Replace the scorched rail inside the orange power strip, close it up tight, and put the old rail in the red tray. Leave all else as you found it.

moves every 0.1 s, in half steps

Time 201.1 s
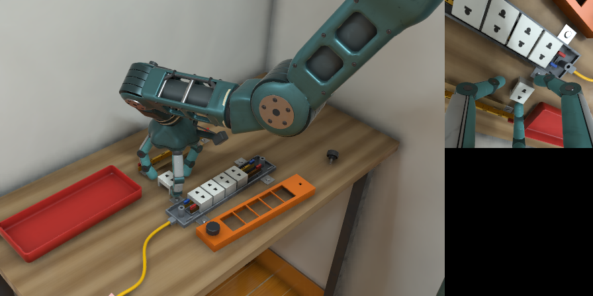C538 R482680454497600497427496432059t500464653i533519653m467519653e526604411

R500478500i498499500
R500468500
R502466500
R521468503
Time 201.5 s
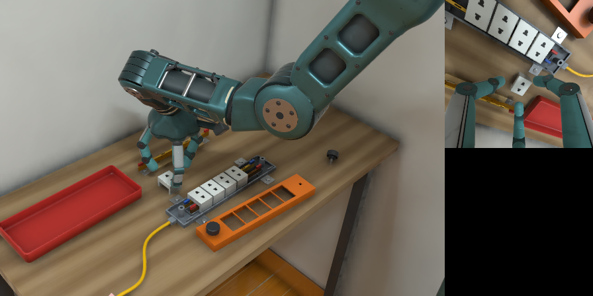C538 R482673454497600497427496432057t500463652i532519652m468518653e527605411

R547474507
R573480510501500498500
R587484511
R596492511503500497500
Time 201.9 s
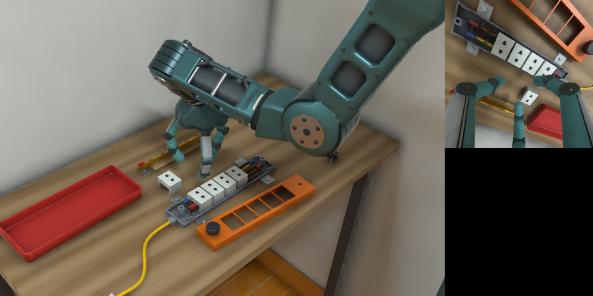C538 R497669456498600498427497432057t500463652i532519652m468518653e537609407

R598500512503500497500
R587510511
R572516508501500498500
R545528505
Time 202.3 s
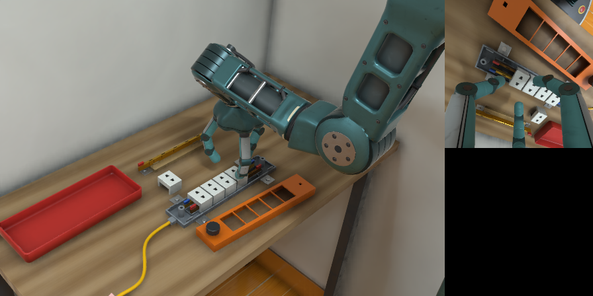C538 R514671458499600500427499432057t500463652i532519652m468518653e549613402

R517540502501500498500
R502540501
R498530500
R498516500
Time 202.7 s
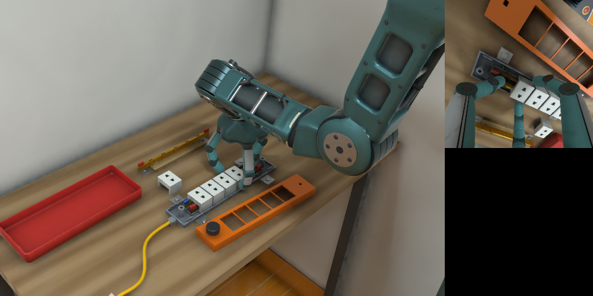C538 R515679458500600500427500432057t500463652i532519652m468518653e550613401

hold
hold
Rt500502500i499499500m502499500
Rt500507500i494496500m507496500
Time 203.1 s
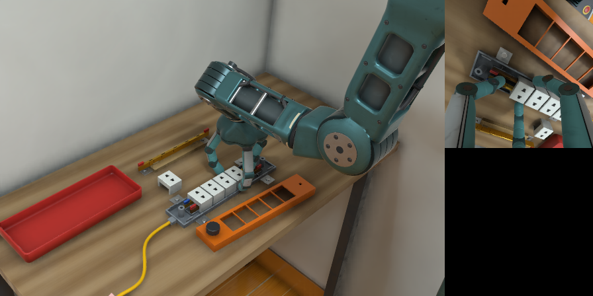C538 R515679458500600500427500432055t500464652i532518652m469518653e549613401

Rt500512500i490494500m511494500
Rt500512500i490494500m511494500
Rt500512500m511494500
Rt500512500i501500499m500500499
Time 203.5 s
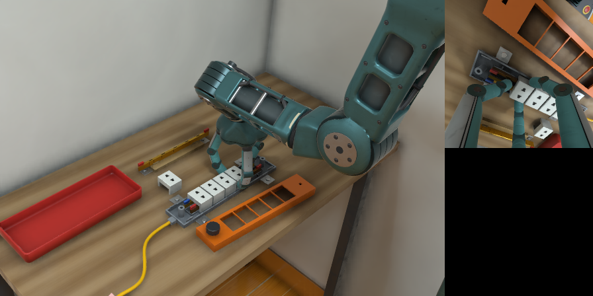C538 R515679458500600500427500432037t500479653i527515654m475514654e549613401

Rt500502498i491495496m509495496
Rt500507495i481489491m519489490
Rt500513491i471483485m529483484
Rt500516490i468482482m532482481
Rt500510495i474485487m526485486
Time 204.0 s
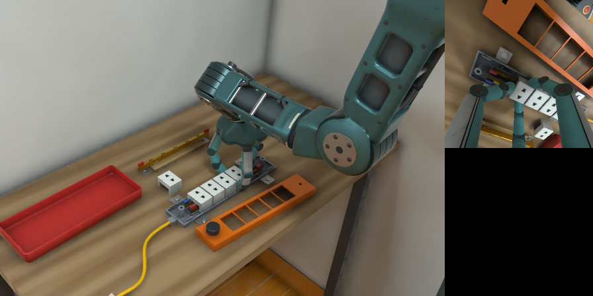C538 R515679458500600500427500432032t500484649i525514652m476514653e549613401

R500492500t500506497i477487489m523487488
R500486500
R500478500t500508496i476486488m525486487
R502470500
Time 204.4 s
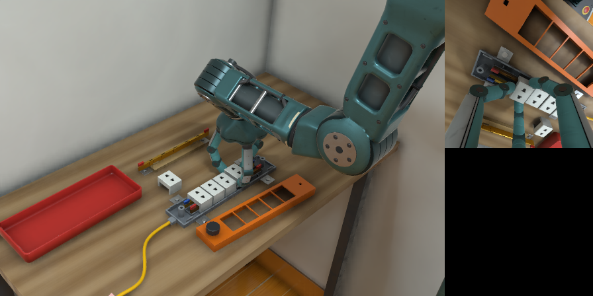C538 R515677459500600500427500432032t500484649i525515653m476514653e550613401

R502472500t500506497i477487489m524487488
R500472500
R476474502m524487488
R448478505498500500500m524487488
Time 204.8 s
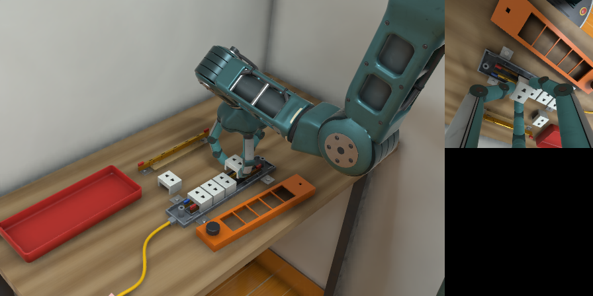C538 R514671458500600500427500432032t500484649i525515653m476514653e549613401

R418488509497498503500i476487489m524487488
R399498509495498503500i476487488m524487488
R403512508497500503500i476487488m524487488
R417522507497502503500t500507496i475487487m525486486
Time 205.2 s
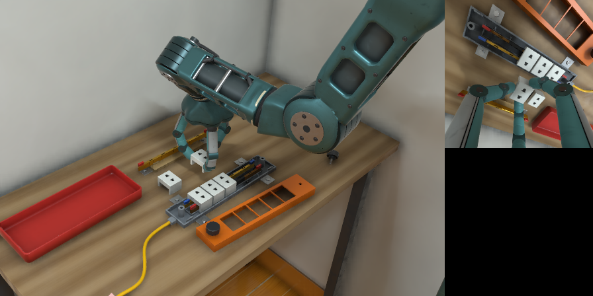C538 R495670460498600498427497432032t500484649i525515653m476514653e536609409

R449534503499500504500t500509495i472485485m528485484
R478540502t500511494i469484483m531483482
R498538500500500502500t500512494i468483482m532483481
R502526501t500510495i469484483m530484483
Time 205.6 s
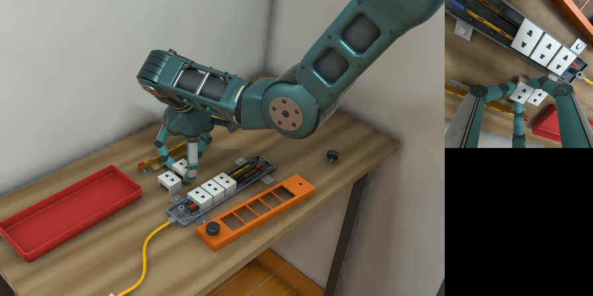C538 R489678461497600497427496432031t500485649i525515652m476514653e530606413

R502514500t500505498i476488488m524488488
Ri476488488m524488488
Ri476488488m524488488
Ri476488488m524488488
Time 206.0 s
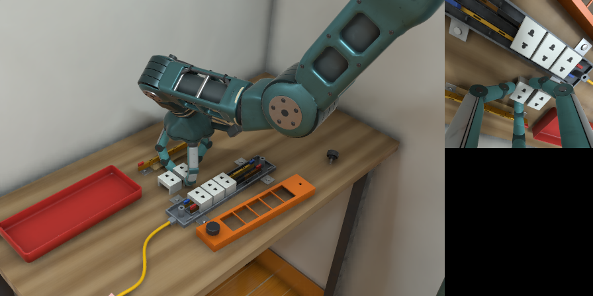C538 R489680461496600497427496432032t500484649i525515652m476514653e530606413

Rt500505498i479490490m521490490
Rt500502499i491495497m509495497
Rt500499500i500500501m500500501
Rt500499500i501500500m499500500
Rt500498500i501501500m499501500
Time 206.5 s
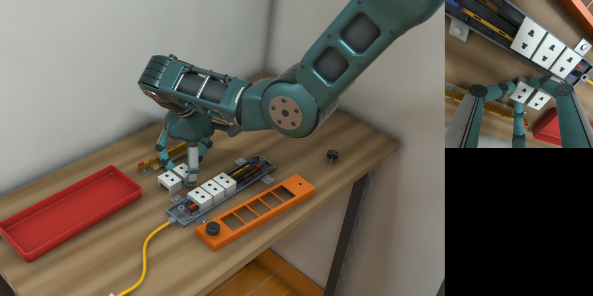C538 R489680461496600497427496432035t500483650i527516653m474515654e530606413

Rt500498500i501501499m499501499
Rt500494500i503502499m497502499
Rt500485502i509505499m492505499
Rt500485502i507504499m493504499
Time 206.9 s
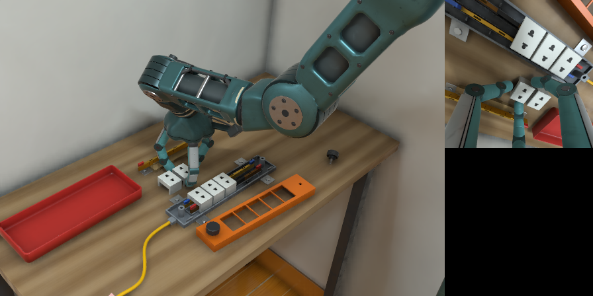C538 R489680461497600497427496432045t500476650i530517652m471517653e530606413

Rt500488502i504502500m497502500
Rt500494501i499499500
R500490500t500497501
R500478500i498499500
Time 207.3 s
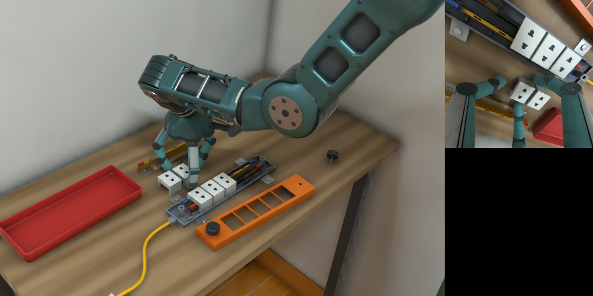C538 R489679461497600497427496432058t500464652i533519652m468519653e530606413

R500468500
R502464500
R517466494
R540470486501500498500
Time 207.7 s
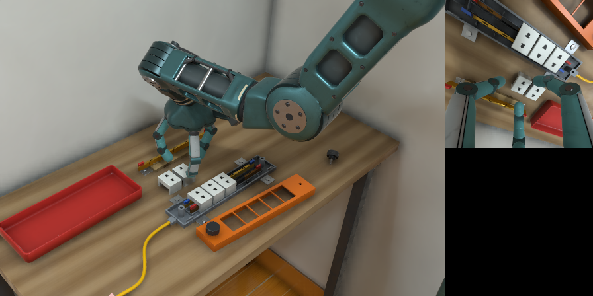C538 R490672460496600497427496432057t500464652i533519652m468519653e532607411

R564480475503500495500
R577488470503500495500
R575504471503500497500
R563516473503500497500
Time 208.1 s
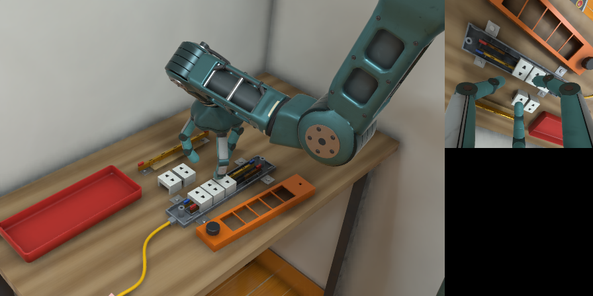C538 R504670455499600500427499432057t500464652i532519652m468519653e544612403

R539530484
R515540494
R502540500
R498530500
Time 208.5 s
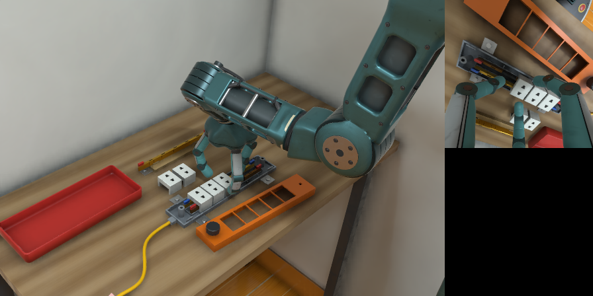C538 R509677453500600500427500432057t500464652i532519652m468519653e548613400

R498516500
hold
hold
hold
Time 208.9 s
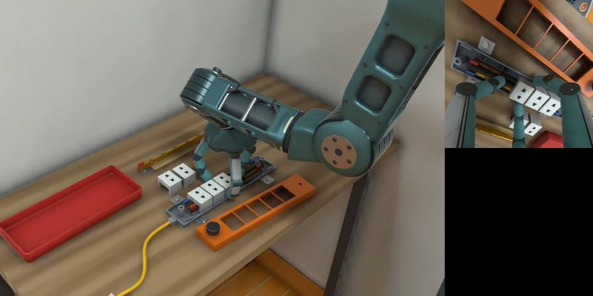C538 R509679453500600500427500432057t500464652i532519652m468519653e548613401

Rt500505500i497498500m504498500
Rt500510500i492495500m509495500
Rt500512500i490494500m511494500
Rt500512500i490494500m511494500
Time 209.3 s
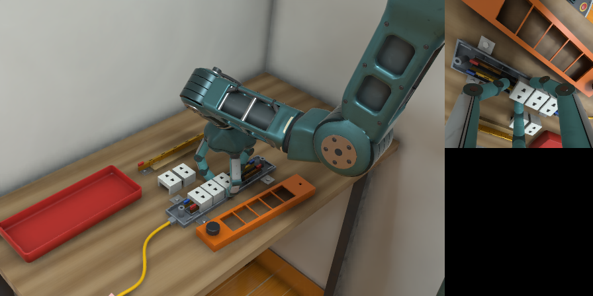C538 R509679453500600500427500432041t500474653i527515653m474515653e548613400

Rt500512500i501500500m500500499
Rt500501499i497498499m505497498
Rt500504497i488493495m513492494
Rt500510493i477487489m524486488
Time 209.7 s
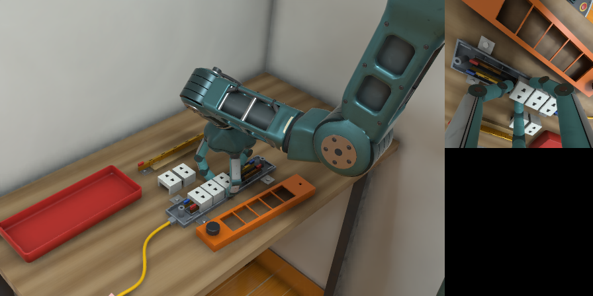C538 R509679453500600500427500432035t500481651i526515653m475514653e548613400

Rt500519489i469482482m532482481
Rt500515492
R500496500
R500490500
R500482500
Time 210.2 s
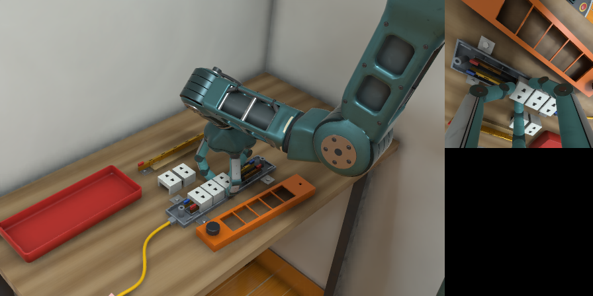C538 R509679453500600500427500432031t500485649i525514652m476514652e548613400

R500474500
R502470500t500512493
R502472500
R495472505
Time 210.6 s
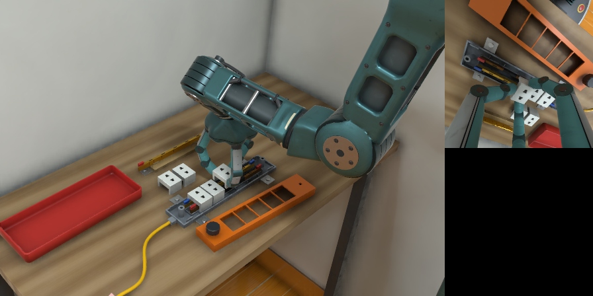C538 R509673453500600500427500432030t500487648i525514652m476514652e548613400

R481476521498500500500t500509495i469483482m532483481
R464482538497500503500i469484482m532483481
R453494551497500503500i469484482m532483481
R450506554497500503500i469484482m532483481
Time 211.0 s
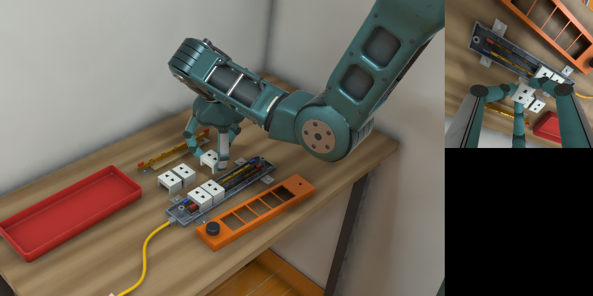C538 R502670461498600498427498432030t500487648i525514652m476514652e542611406

R455518551497500503500i469484482m532483481
R464528538i469484482m532484481
R482538519t500509496i469484482m532484481
R495540505500500502500i468485482m532484481
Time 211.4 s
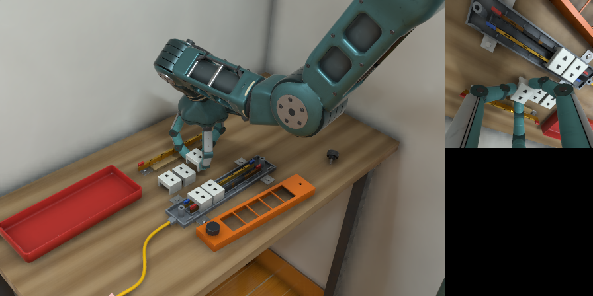C538 R496676467497600497427496432030t500486648i525514652m476514652e534607414

R502532500i468485482m532484481
R500518500i469485482m532484481
Ri468485482m532485481
Ri468485482m532485481
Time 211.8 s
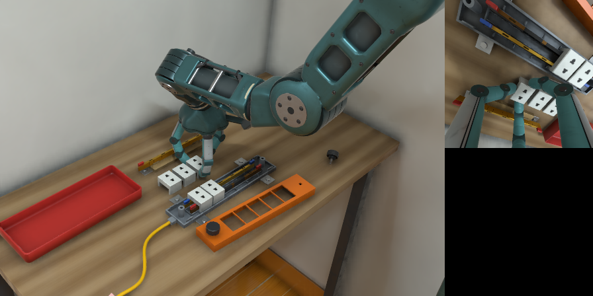C538 R496680467497600497427495432030t500486648i525514652m476514652e533606415

Rt500509495i468486482m532485481
Ri469486483m532485482
Rt500505497i480491491m521491491
Rt500501500i496498499m504498499
Rt500499500i501500500m499500500
Rt500498500i501501500m499501500
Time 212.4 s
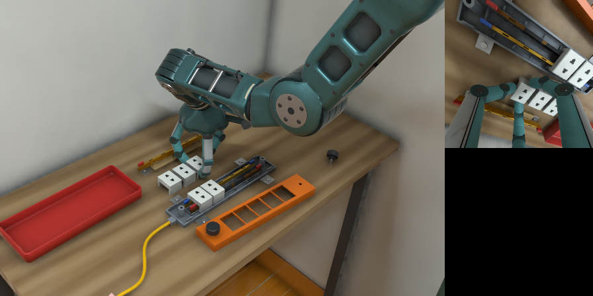C538 R496680467497600497427495432033t500485649i526515652m474515653e533606415

Rt500498500i501501500m499501500
Rt500497500i501501500m499501500
Rt500488502i506503500m494503500
Rt500483503i508505500m492505500
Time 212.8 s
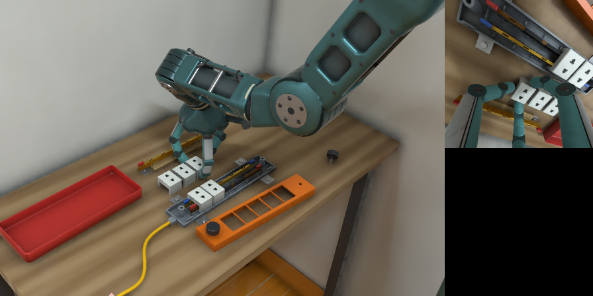C538 R496680467497600497427495432040t500481649i529517653m472516653e533606415

Rt500484503i506504500m494504500
Rt500490502i502501500m498501500
Rt500495501i498499500m501499500
hold
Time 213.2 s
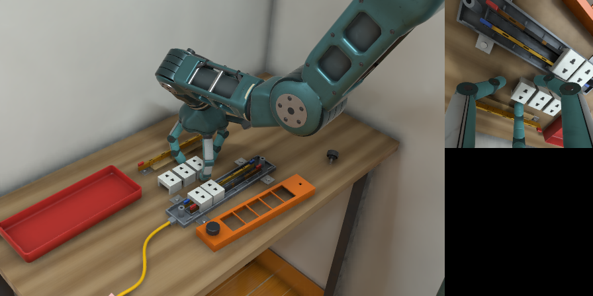C538 R496680467497600497427495432058t500464652i533519653m467519653e533606415

R500496500
R500484500t500499500
R500474500
R500466500
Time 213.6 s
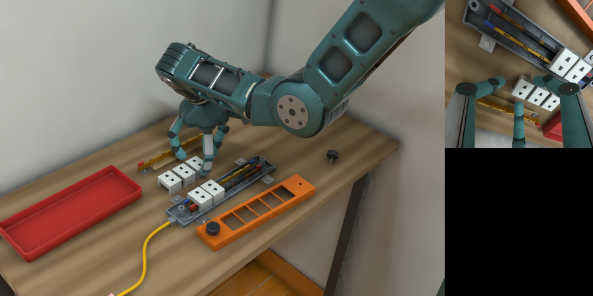C538 R496676467496600497427495432057t500463652i532519653m468519653e534607414

R504464491
R509468471501500498500
R518476448
R525484430503500497500
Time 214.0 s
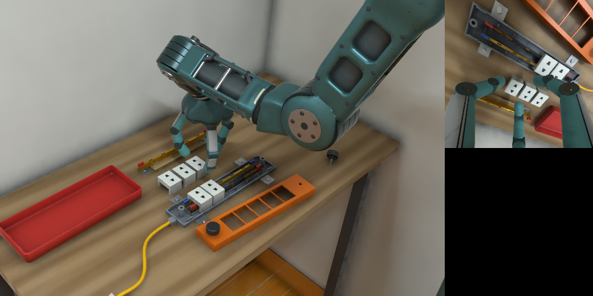C538 R498670460498600498427497432057t500463652i532519653m468519653e537609410

R528494423503500497500
R525508430503500495500
R518522448
R510538473
